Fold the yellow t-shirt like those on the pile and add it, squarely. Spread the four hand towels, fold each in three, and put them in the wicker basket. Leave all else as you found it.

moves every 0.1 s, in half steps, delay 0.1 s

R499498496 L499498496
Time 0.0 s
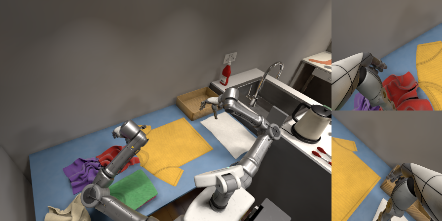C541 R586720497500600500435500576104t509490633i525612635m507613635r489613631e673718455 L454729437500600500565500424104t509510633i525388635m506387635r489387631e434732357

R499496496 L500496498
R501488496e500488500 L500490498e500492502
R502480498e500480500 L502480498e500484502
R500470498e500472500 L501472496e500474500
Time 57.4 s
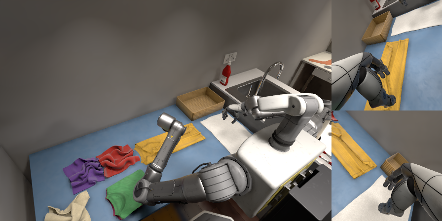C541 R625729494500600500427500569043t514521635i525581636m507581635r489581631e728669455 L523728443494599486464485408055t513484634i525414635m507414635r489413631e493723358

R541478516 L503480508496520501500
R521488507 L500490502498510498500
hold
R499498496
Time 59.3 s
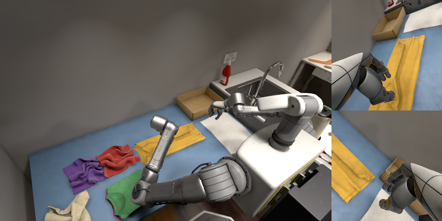C541 R594732501500600499434501575024t515531634i525571635m507572635r489571631e696693472 L511736453500600495482495402030t515474634i525428635m507427635r489426631e493724354

R423526514502506502500i500495500m500495500r500496500 L472530517506476501500i500505500m500505500r500505500
R429528515502506502500t501504500i500495500m500495500r500495500 L475530518506476501500t501496500i500505500m500505500r500505500
R438530518502506502500i500498500m500499500r500497500 L475532520506476501500t501496500i500505500m500505500r500505500
R445530521502506502500t501508498i500496499m500498499r500498500e436520508 L477532520504478501500t501496500m500504500r500505500
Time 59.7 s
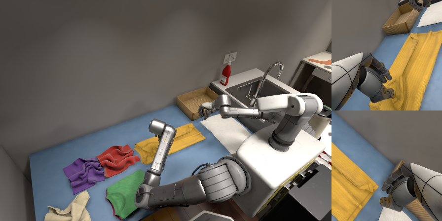C541 R579737504501600500437501578015t516535634i525566635m507567635r489566631e683699474 L506742457500600498497498400020t515469634i525433636m507432635r489431631e496727353

R449534522502508502500t500501500i500499500m500498500 L479532520502478502500t501496500
R453536524500508500500t500504499i500497500m500498500r500499500 L477534522502476502500t501493498i499505499m500502499r500502500
R456544527500508502500t499497501i500500501m500500501 L477538524502476502500t501484495i499510497m500505498
R458550531502508502500t499500500i500499500m500499500 L476540526500476502500t500499500i500501500m500501500r500501500
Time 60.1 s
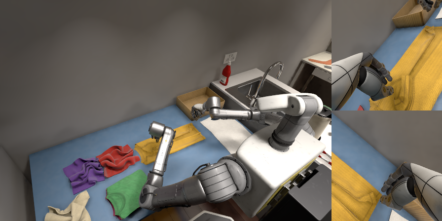C541 R566745510501600500442501581007t517540634i525562635m507564635r489564631e668705475 L500750462500600500516500401008t517461633i524438635m507437635r489436631e502731355

R462558530502508502500t500504499i500497499m500498499 L478540526500476500500t499501500i500499500
R466558528502508502500t500500501i500500499m500498500 L479538523502476502500t499498500i500501500m500501500
R475554522502506502500i500501500 L485536519502478502500t499504501i500498500m500499500
R484548515502504502500t499497501 L490532512500480502500t500498500i500501500m500501500
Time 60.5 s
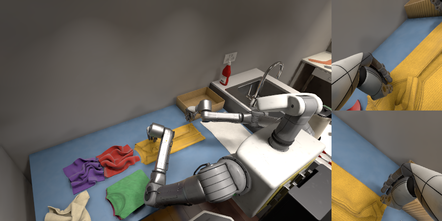C541 R558757516500600500446500584005t517540634i525561635m507563635r489564631e658710472 L495759468500600500533500406001t517457632i524441634m507438635r489437631e507733359

R497540505 L498524502500484502500t499505502i501496501m500499501
R509532494 L509520493502486502500
R516518487e511506494 L520514483502490500500m500499500
R522510482500502500500 L525508476500494500500
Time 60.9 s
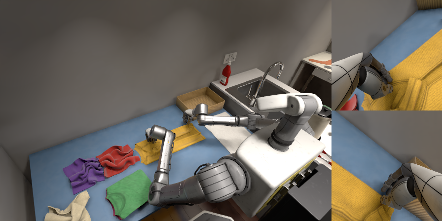C541 R557765517500600500447500585008t516538635i525563635m507563636r489564631e657713470 L495764468500600500542500409007t517461634i525438635m507438635r489437631e511734359

R521504480 L526502474
R521502480500500500500 L528500473
R521500480 L528500473
R523500480 L530500473
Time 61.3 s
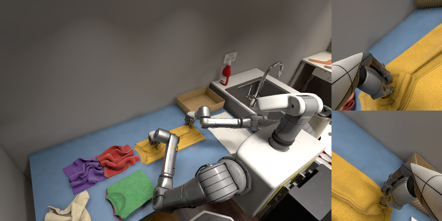C541 R562766513500600501448499585008t516538635i525563635m507563636r489564631e662714469 L501765463500600501545501411009t516462635i525437635m507437635r489437631e515738354

R523498478 L534500470
R525498478 L534500470
R525500478 L533500468
R525500478 L532500471
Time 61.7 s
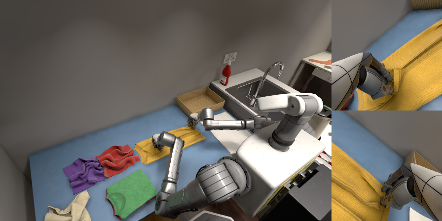C541 R567766509500600501448499585008t516538635i525563635m507563636r489564631e668715467 L508765457500600501545501411009t516462635i525437635m507437635r489437631e520741349

R527500478 L530500473
R527496478t500499500i500501500m500501500r500501500 L530498475t500501500i500499500m500499500r500499500
R528492475500498500500e530494499 L530492475500504500500
R532484475500494500500 L530486475500508500500i500498500r500498500
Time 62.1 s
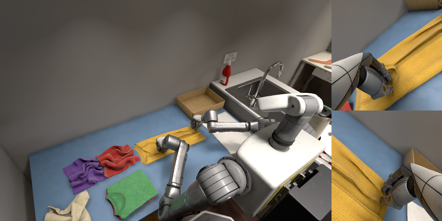C541 R572767505500600501448499585008t516538635i525563635m507563636r489564631e672716465 L514765452500600501545501411009t516462635i525437635m507437635r489437631e522742345

R537472476500492500500t499496500i500504500m500504500r500503500 L529478477500514500500t499503500i500497500m500497500r500496500
R539462476498490500500t500499500i500501500m500501500r500501500 L527468480498520500500t500501500i500499500m500498500r500499500
R539458480498490498500t499496500i500504500m500504500r500504500 L524464486498524500500t499504500i500496500m500495500r500496500
R542460483500490498500t500499500i500501500m500501500r500501500 L521464493500524500500t500501500i500499500m500499500r500499500
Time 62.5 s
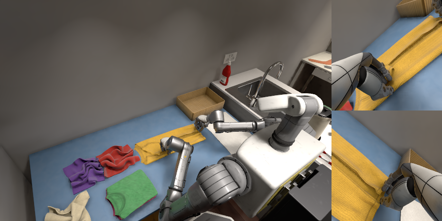C541 R580760500499600501443499582014t516535635i525566635m507566636r489566631e684711465 L521760447499600500534501406014t516464635i525435635m507434635r489434631e521743342

R543462489500492500500t499496500i500504500m500504500r500504500 L520464499500524498500t499504500i500496500m500496500r500496500
R546464495498494500500t500499500i500501500m500501500r500501500 L518466501498526498500t500501500i500499500m500499500r500499500
R550464498t499496500i500504500m500504500r500504500 L519466503498526498500t499504499i500496500m500496500r500496500
R555464499500496498500t500499500i500501500m500501500r500501500 L519466505498526498500t500501499i500499500m500499500r500499500
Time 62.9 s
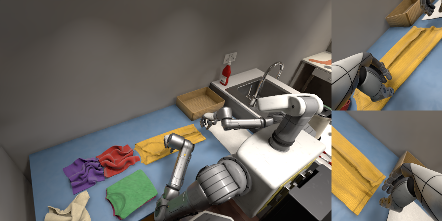C541 R588754499500600501439499579020t516533635i525569635m507569636r489569631e693706465 L524754447499600500519500402020t516467635i525432635m507431635r489431631e517741344

R557462505500494500500t499496500i500504500m500504500r500504500 L521464505498528498500t499504500i500496500m500496500r500496500
R562464508500494500500t500499500i500501500m500501500r500501500e558438497 L521464507498530500500t500502500i500498500m500499500r500499500
R564464510t499496500i500504500m500504500r500504500 L522464509496530501500t499505500i500495500m500495500r500495500
R567464514500498500500t500499500i500501500m499500500r500501500 L522464509496532499500t500502500i500498500m500499500r500499500
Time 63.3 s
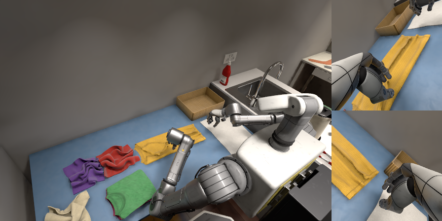C541 R601746500500600501436499577026t515530635i525572635m507572636r489572631e705695464 L529747449499600498498498400026t515470634i525428635m507428635r489427631e511737349

R570464517500496500500t499496500i500504500m500504500r500504500 L522462509496534499500t499504500i500496500m500496500r500496500
R574462523t500499500i500501500m500501500r500501500 L522462511496534501500t500502500i500498500m500498500r500498500
R577462526t499496500i500504500m500504500r500503500 L524462510494534501500t499505500i500495500m500495500r500495500
R575464529t500500499i500500501m500500499r500500499 L524462512494534501500t500502500i500499500m500499500r500499500
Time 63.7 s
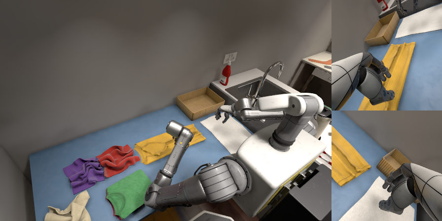C541 R615739504500600501434499575032t515527635i525575635m507575636r489575631e718680461 L534740451498600495474495404034t515474634i525424635m507424635r489424631e505731357

R563470525500498498500t499496500i500503500m500503500r500503500 L520468511496530501500t499504500i500496500m500496500r500496500
R548478519t499495500i500504500m500505500r500505500 L513476508498522500500t499506500i499494500m500494500r500494500
R524486510500500500500t499495500 L506486501498512498500t499509500i499491500m500491500r500491500
R508494501i500503500 L502494498500504498500i500494500
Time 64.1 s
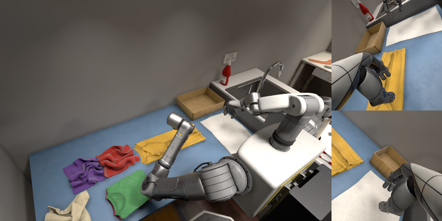C541 R629733510500600501433500575038t514524634i525577636m507578635r489578631e726665457 L538733454495600493454491412043t514478634i525420635m507420635r489419631e501726366

hold
Lt500501500
B500501500
B501509500
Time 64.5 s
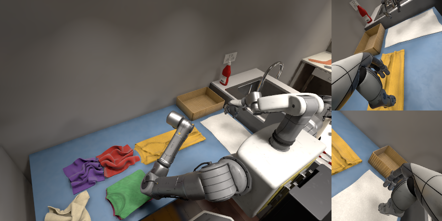C541 R630733510500600501434500575044t514521634i525580636m507581635r489581631e727663457 L538733454496600493452492412055t513485634i525414635m507413635r489413631e500725367

B503523499
R493496495 B506538498
B508549498
B508555499
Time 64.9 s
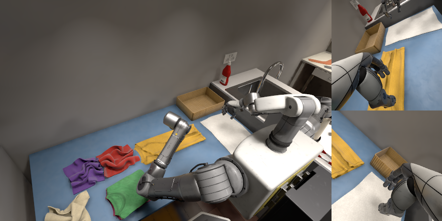C541 R621733506499600500434499575044t514521634i525580636m507581635r489581631e714664451 L529733450495600493452491413055t513485634i525414635m507413635r489413631e487725361

B507553499
B506545499
B505531499
B503514499
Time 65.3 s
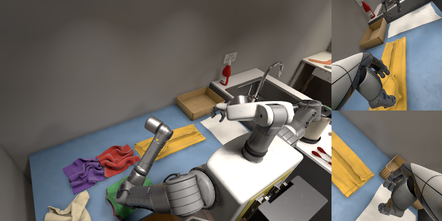C541 R602732498500600501434500575044t514521634i525580636m507581635r489581631e700663444 L510733442496600493452492413055t513485634i525414635m507413635r489413631e473725355

hold
hold
hold
hold
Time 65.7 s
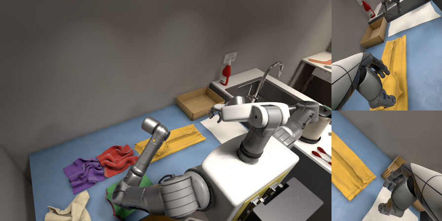C541 R600733497500600500434500575044t514521634i525580636m507581635r489581631e697663442 L508733441496600493452492413055t513485634i525414635m507413635r489413631e469725354

hold
hold
hold
hold
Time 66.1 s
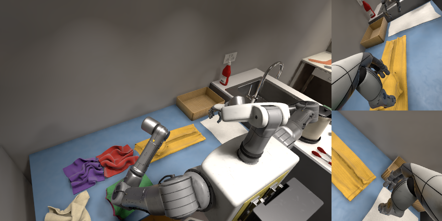C541 R599733497500600501434500575044t514521634i525580636m507581635r489581631e696663442 L507733441496600493452492413055t513485634i525414635m507413635r489413631e469725354

hold
hold
R492498501500492500500 L504498497500504500500
R487498506500482500500 L510500500502508500500t500499500r500501500
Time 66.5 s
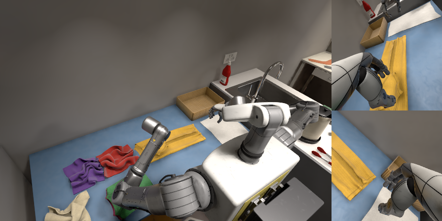C541 R600733497500600501434500575044t514521634i525580636m507581635r489581631e697663442 L508733441496600493452492413055t513485634i525414635m507413635r489413631e469725354

R482498513500472500500 L519500505502512498500i500501500m500501500
R478498516500466500500 L526500508502514498500m500502500r500502500
R474502516500462500500 L530502511504514497500t500496500i500502500m500501500r500501500
R474502516500462500500 L534504513504516497500t500499500m500501500r500501500
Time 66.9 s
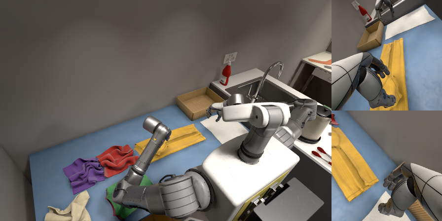C541 R596733500500600500422500562044t514521634i525580636m507581635r489581631e694662446 L512733442496600494445493417054t513484634i525414635m507414635r489414631e470725356

R474502514500464500500 L536504512502516498500t500497500i500502500
R474504512500466500500t500501500m500499500r500499500 L537504514504514497500t500499500i500501500m500502500r500501500
R472504513500466500500 L539506516504514497500t500499500
R474504512500466500500 L541508518502514498500r500502500
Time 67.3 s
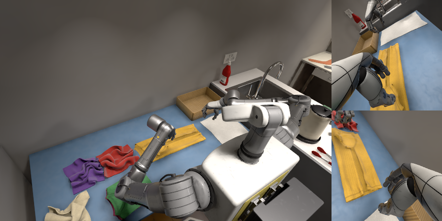C541 R590735504500600500407500536043t514521634i525580636m507580635r489581631e686661453 L520735447497600497435495424050t513482634i525416635m507416635r489415631e473724361

R473508510500468500500 L544508521502514498500r500501500
R473508510500470500500 L546510521504512497500r500501500
R473510508500470500500 L546510523504512497500t500496500i500503500m500501500
R473510508500470500500i500499500 L548512523504512497500t500499500i500502500r500501500
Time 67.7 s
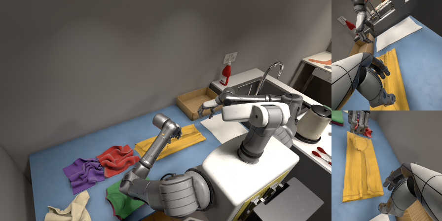C541 R585737506500600500401500516042t514522634i525580636m507580635r489580631e681663457 L529737451498600498429497430049t513482634i525416635m507416635r489416632e476724366

R473510508500472500500 L548512525504512497500t500496500
R473510506500472500500 L548512525502512498500t500501500m500501500r500501500e508480535
R472512504502474500500 L551512526502512498500r500501500e498470541
R472514504502474500500 L551514528504510497500t500501500m500501500r500501500e492462542
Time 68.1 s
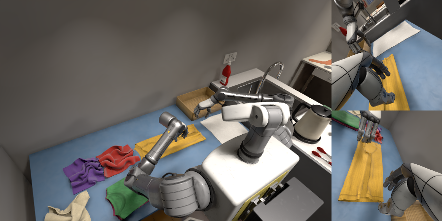C541 R579740508500600500400500492042t514522634i525580636m507580635r489580631e671670463 L540740458499600499422498438045t514479634i525418635m507418635r489417632e480720375

R474516504500476500500 L553518530504510497500r500501500e495458543
R474520502500478500500 L554522532504510497500t500499500i500501500m500501500r500501500e509464543
R474528500500478500500 L560528533504508497500t500496500i500502500
R474534500500478502500 L564534536501508496500t500499500i500501500r500501500
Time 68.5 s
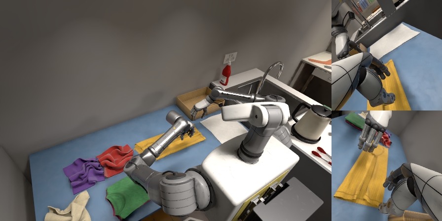C541 R574744510500600500403500477042t514522634i525579636m506580635r489580631e665673466 L550744464500600500418500443045t514480634i525418635m507419635r489418632e481714382

R474542500500480502500 L569540540501508496500t500497500i500502500m500501500
R471546498500482502500 L571544541504508497500t500501500i500501500r500501500
R471548496498482502500 L574548543504508497500
R473546496500482502500 L574548543504508497500t500501500e564470549
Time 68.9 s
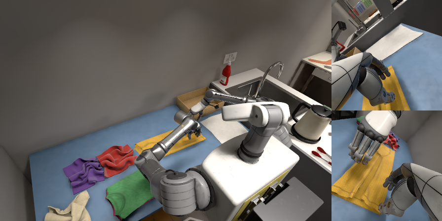C541 R568753510498600499408498462042t514522634i525579636m507580635r489580631e655681468 L565753473502600500414502448041t514477634i525421635m507420635r489419632e493712390

R477540497500486502500 L562540535e548458547
R483528497500490500500 L543528526504502499500e534462537
R491512495 L520514513e521478519
R497502494 L506502501
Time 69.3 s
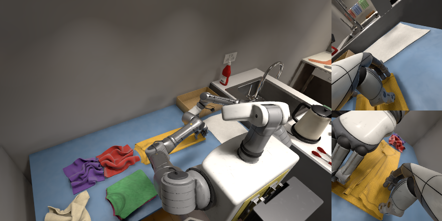C541 R563762510497600498412496452042t514522634i525579636m506580635r489580631e646687469 L578762482502600501412502452042t514478634i525421635m507420635r489419632e504705399

hold
hold
R502504500 L502504498
R502510502 L502510500e505490507
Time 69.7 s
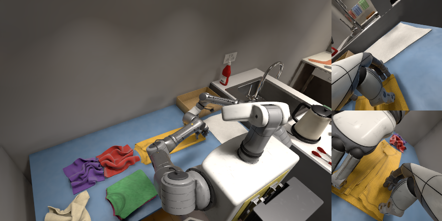C541 R563762510497600498412497452042t514522634i525579636m507580635r489580631e646687469 L579762482503600502412503452042t514478634i525421635m507420635r489419632e505705399

R504514501 L504514499e506486511
R504518501 L504516501500500498500e510488511
R504516499 L506516499e511490508
R502510500 L504510499e509490509
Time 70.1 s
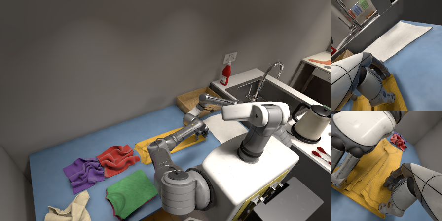C541 R564766511497600498412497452042t514522634i525579636m506580635r489580631e644689468 L580766483503600502412503452042t514478634i525421635m507420635r489419632e505703400

R502504500502502502500 L502504498e507492505
L501500496
hold
hold
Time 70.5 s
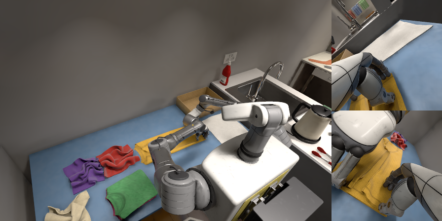C541 R564767511496600499412496453042t514522634i525579636m507580635r489580631e644690468 L580767483503600501412504452042t514478634i525421635m507420635r489419632e506702401

hold
hold
hold
L499496496
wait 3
R499498496 L499500496
R499502496 L499502496
R499504496 L499504496
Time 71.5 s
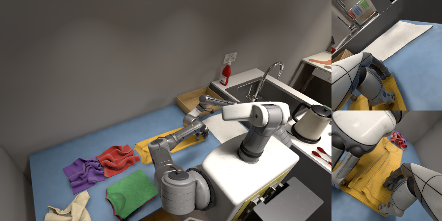C541 R564767511496600499412496453042t514522634i525579636m507580635r489580631e644690468 L580767483503600501412504452042t514478634i525421635m507420635r489419632e506702401

R500504498 L499506496
R500504498 L500506498
R499506496 L500506498
R497506496t500501500i500499500r500497500 L499506496t500498500i500502500m500503500r500503500
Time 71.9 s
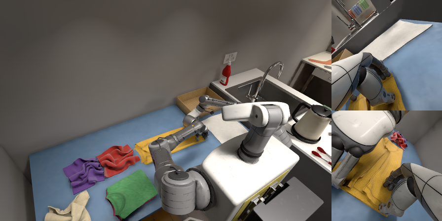C541 R564768511497600499412496453042t514522634i525579636m507580635r489580631e644690468 L580769483504600502412504452042t514478634i525421635m507420635r489419632e507702401

R497506496t501509498i500495499m500497499r500494500 L497506494t501490499i499505500m500502500r500506500
R495506495t501518496i499490498m500495499 L495506495t502481496i499510498m500504499
Rt502526493i499486497m500493498 L493504495t502473493i499514497m500507498r500505500
R495504495t501521494i499488497m500494498r500497500 L495504495t502477493i499512496m500508498r500504500
